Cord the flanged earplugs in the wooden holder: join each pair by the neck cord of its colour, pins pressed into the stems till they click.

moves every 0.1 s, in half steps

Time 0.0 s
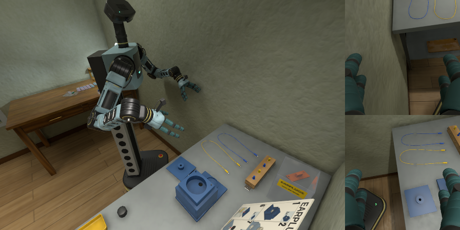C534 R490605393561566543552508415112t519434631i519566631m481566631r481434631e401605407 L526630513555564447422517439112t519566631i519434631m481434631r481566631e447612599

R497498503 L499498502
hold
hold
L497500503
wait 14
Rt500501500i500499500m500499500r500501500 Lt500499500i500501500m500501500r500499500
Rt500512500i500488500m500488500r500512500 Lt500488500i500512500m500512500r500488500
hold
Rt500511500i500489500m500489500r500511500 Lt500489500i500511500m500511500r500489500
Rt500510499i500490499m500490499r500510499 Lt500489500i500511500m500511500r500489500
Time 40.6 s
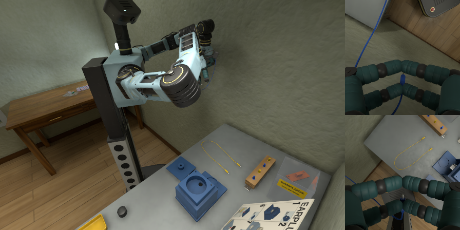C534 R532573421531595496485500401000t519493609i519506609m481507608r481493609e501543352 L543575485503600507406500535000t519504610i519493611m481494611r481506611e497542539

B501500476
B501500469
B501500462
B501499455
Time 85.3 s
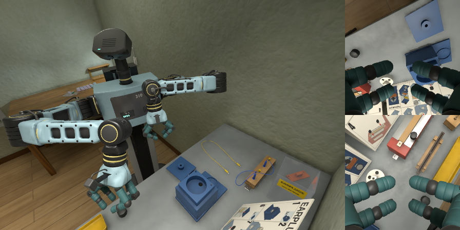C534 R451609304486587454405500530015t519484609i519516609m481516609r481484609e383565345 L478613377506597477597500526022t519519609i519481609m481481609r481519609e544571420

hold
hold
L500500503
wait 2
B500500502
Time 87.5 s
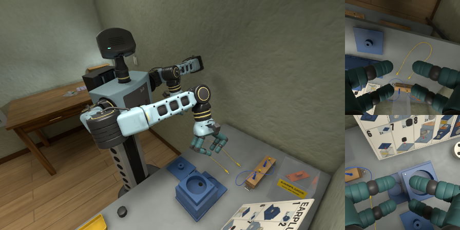C534 R529609350519588455408500462015t519484609i519516609m481516609r481484609e451565339 L504613424519597486558500582022t519519609i519481609m481481609r481519609e527571499

B496495557
B496496548
B497497539
B498498529
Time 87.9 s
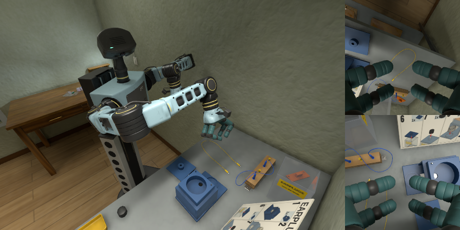C534 R541609367525587459415500448015t519484609i519516609m481516609r481484609e466564344 L505613436521597489545500589022t519519609i519481609m481481609r481519609e516571514

B499498519
B500499509
hold
hold
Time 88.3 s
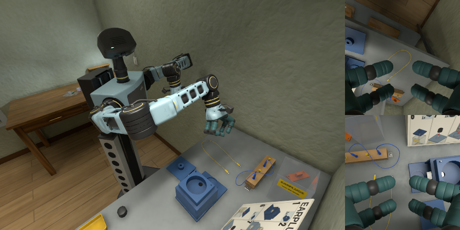C534 R543609371527588460417500445015t519484609i519516609m481516609r481484609e469565345 L505613439522597490541500591022t519519609i519481609m481481609r481519609e514571517

hold
R499510504
R502524510500502500500
R507542516500504500500
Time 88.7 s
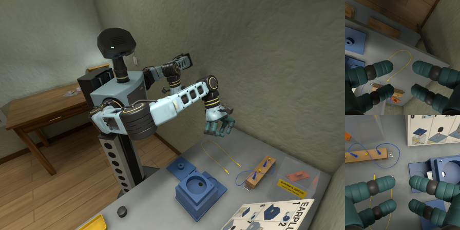C534 R543611372527588460416500445015t519484609i519516609m481516609r481484609e470565345 L505613439522597490541500591022t519519609i519481609m481481609r481519609e514571517

R512558520
R516578528500506500500
R518592532500508500500
R520602536500508500500
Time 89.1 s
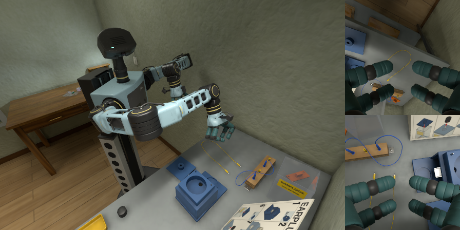C534 R546622376525588459415500448015t519484609i519516609m481516609r481484609e474570349 L505613439522597490541500591022t519519609i519481609m481481609r481519609e514571517

R520606536498508499500
R520608536500508497500
R518608532500508497500
R511600524
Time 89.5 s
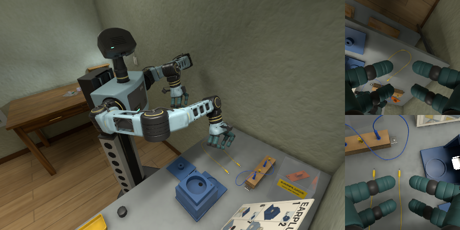C534 R550639381523587457412499452015t519484609i519516609m481516609r481484609e480578355 L505613439522597490541500591022t519519609i519481609m481481609r481519609e514571517

R506588518501504498500
R501570508
R499552504
R499532502
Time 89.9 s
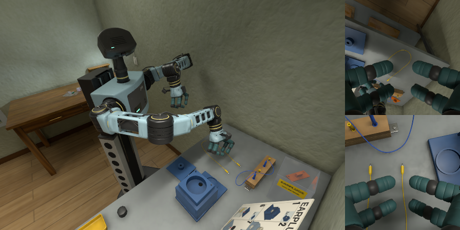C534 R551652383522587457411500454015t519484609i519516609m481516609r481484609e482584358 L505613439522597490541500591022t519519609i519481609m481481609r481519609e514571517

R497516500
hold
hold
hold
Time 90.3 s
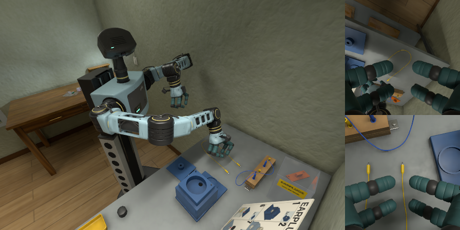C534 R551654383523587457411500454015t519484609i519516609m481516609r481484609e482585359 L505613439522597490541500591022t519519609i519481609m481481609r481519609e514571517

R506510487
R513522472
R523540449
R531554435
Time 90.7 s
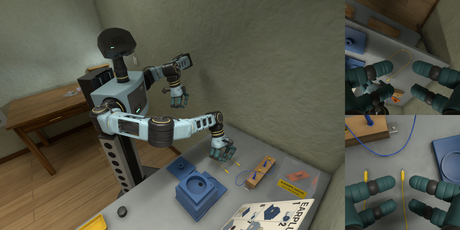C534 R553658378522588457411500454015t519484609i519516609m481516609r481484609e482587358 L505613439522597490541500591022t519519609i519481609m481481609r481519609e514571517

R531560435
R524562445
R513554464
R507544482
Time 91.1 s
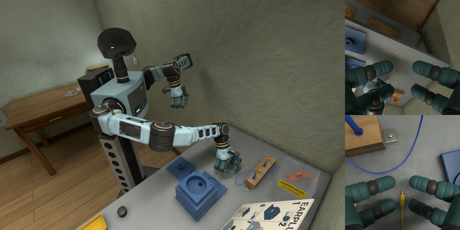C534 R557668370522588457411500454015t519484609i519516609m481516609r481484609e482593359 L505613439522597490541500591022t519519609i519481609m481481609r481519609e514571517

R502530494
hold
hold
R497500500
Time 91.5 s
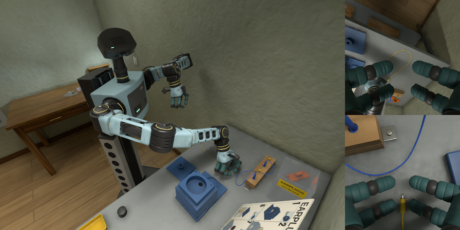C534 R558671370522587457411500454015t519484609i519516609m481516609r481484609e482595359 L505613439522597490541500591022t519519609i519481609m481481609r481519609e514571517

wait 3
R497504500
R497508500
R497512500
R497514500
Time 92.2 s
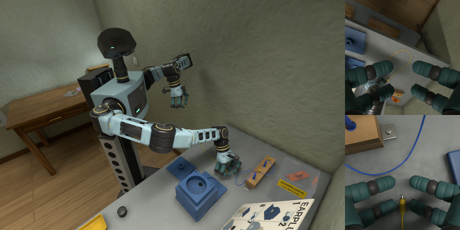C534 R558672370523587457411500454015t519484609i519516609m481516608r481484608e482595359 L505613439522597490541500591022t519519609i519481609m481481609r481519609e514571517

R497498500m500501501
Rr500500501
Rr500500502
Rm500501502
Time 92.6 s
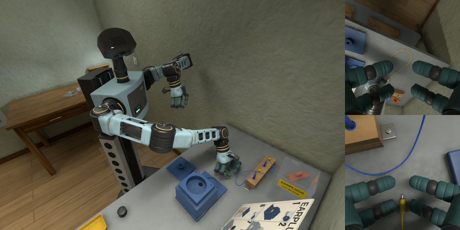C534 R558672370522588457411500454015t519484609i519516609m481516608r481484608e482595359 L505613439522597490541500591022t519519609i519481609m481481609r481519609e514571517

Rm500501502r500499502
hold
Rt500505501i500495501m500495501r500505501
Rt500505500i500495500m500495500r500505500
Rt500505500m500495499r500505499
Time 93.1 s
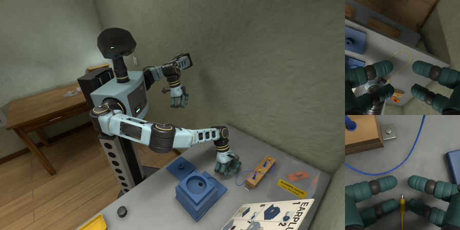C534 R558671370523588457411500454009t519487609i519513609m481513610r481487610e482595359 L505613439522597490541500591022t519519609i519481609m481481609r481519609e514571517

Rt500505500i500495500m500494500r500506500
Rt500505500i500495500m500495500r500505500
Rt500505500i500495500m500495500r500505500
Rt500504500i500495500m500501500r500499500
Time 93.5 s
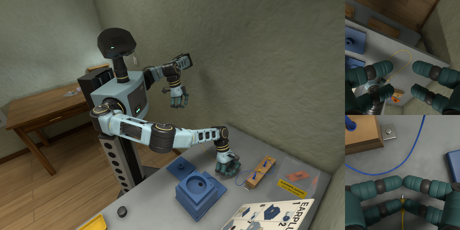C534 R558671370523588457411500454000t519493609i519508609m481509610r481492610e482595359 L505613439522597490541500591022t519519609i519481609m481481609r481519609e514571517

Rt500500499i500499499m500498498r500502498
R499498502i500499498r500503497
R499496502t500500498m500497498r500503498
hold
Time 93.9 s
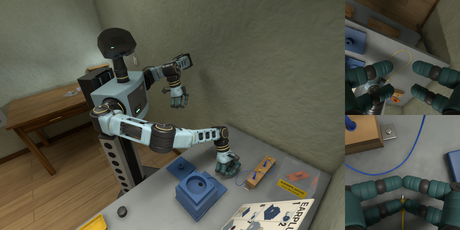C534 R558671370522588457411500454000t519493608i519507608m481509609r481492609e482595359 L505613439522597490541500591022t519519609i519481609m481481609r481519609e514571517

R497494500t500502499i500498498m500496497r500504498
Rt500501500i500499499m500498499r500502499
R498494499
hold
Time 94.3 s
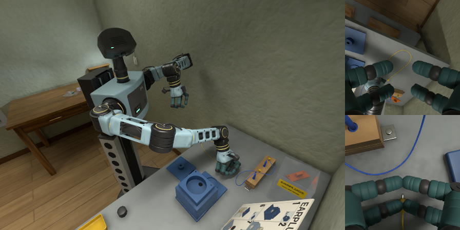C534 R558671370523587457411500454000t519493608i519507608m481508609r481493608e482595359 L505613439522597490541500591022t519519609i519481609m481481609r481519609e514571517

hold
R497496500
R497494500
R497494500
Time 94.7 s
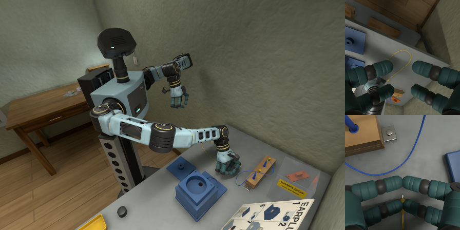C534 R558670370523587457411500454000t519493608i519507608m481508609r481493608e482595359 L505613439522597490541500591022t519519609i519481609m481481609r481519609e514571517

R497492500
R497490500
hold
hold
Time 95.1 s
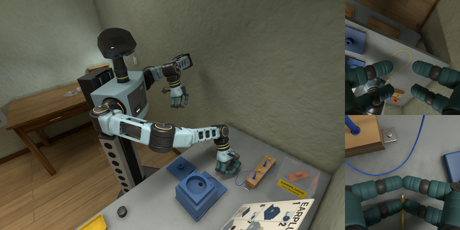C534 R558669370523587457411500454000t519493608i519507608m481508609r481493608e482594359 L505613439522597490541500591022t519519609i519481609m481481609r481519609e514571517

hold
hold
R499486502
R499474502
R497458503
